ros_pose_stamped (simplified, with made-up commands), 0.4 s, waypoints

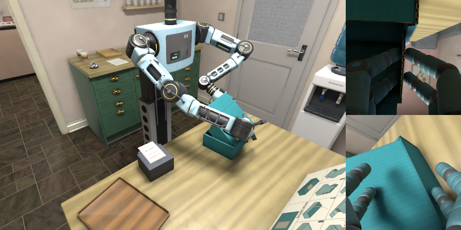R 555 -8 110, -21 81 -54, 70 -27 -67, 80, tips 18 -48 131, 19 48 131, -19 48 131, -19 -48 131. L 432 94 122, 90 6 -43, -8 100 -3, 1, tips 19 8 131, 19 -9 131, -19 -11 131, -19 7 131. Base. Camera 812 -763 663, -58 60 -55, 72 70 -1
right_pose: {position: {x: 0.5548, y: -0.0076, z: 0.1099}, orientation: {x: -0.790, y: -0.383, z: -0.097, w: 0.469}}
right_gripper: {position: 0.0799}
right_thumb: {thumb_x: 0.0184, thumb_y: -0.0480, thumb_z: 0.1310}
right_index: {index_x: 0.0186, index_y: 0.0481, index_z: 0.1310}
right_middle: {middle_x: -0.0186, middle_y: 0.0477, middle_z: 0.1308}
right_ring: {ring_x: -0.0186, ring_y: -0.0478, ring_z: 0.1312}
left_pose: {position: {x: 0.4323, y: 0.0943, z: 0.1216}, orientation: {x: -0.039, y: 0.843, z: 0.010, w: 0.536}}
left_gripper: {position: 0.0011}
left_thumb: {thumb_x: 0.0185, thumb_y: 0.0082, thumb_z: 0.1308}
left_index: {index_x: 0.0186, index_y: -0.0091, index_z: 0.1306}
left_middle: {middle_x: -0.0186, middle_y: -0.0105, middle_z: 0.1309}
left_ring: {ring_x: -0.0186, ring_y: 0.0068, ring_z: 0.1309}
base: {forward: 0.0000, left: 0.0000, turn_left: 0.000}

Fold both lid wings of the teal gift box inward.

right_pose: {position: {x: 0.5551, y: -0.0077, z: 0.1099}, orientation: {x: -0.790, y: -0.383, z: -0.097, w: 0.469}}
right_thumb: {thumb_x: 0.0184, thumb_y: -0.0480, thumb_z: 0.1307}
right_index: {index_x: 0.0186, index_y: 0.0484, index_z: 0.1309}
right_middle: {middle_x: -0.0186, middle_y: 0.0480, middle_z: 0.1307}
right_ring: {ring_x: -0.0186, ring_y: -0.0481, ring_z: 0.1305}
left_pose: {position: {x: 0.4329, y: 0.0941, z: 0.1212}, orientation: {x: -0.039, y: 0.844, z: 0.009, w: 0.535}}
left_gripper: {position: 0.0188}
left_thumb: {thumb_x: 0.0185, thumb_y: 0.0183, thumb_z: 0.1307}
left_index: {index_x: 0.0186, index_y: -0.0172, index_z: 0.1305}
left_middle: {middle_x: -0.0186, middle_y: -0.0176, middle_z: 0.1308}
left_ring: {ring_x: -0.0186, ring_y: 0.0168, ring_z: 0.1308}
base: {forward: 0.0000, left: -0.0001, turn_left: 0.000}
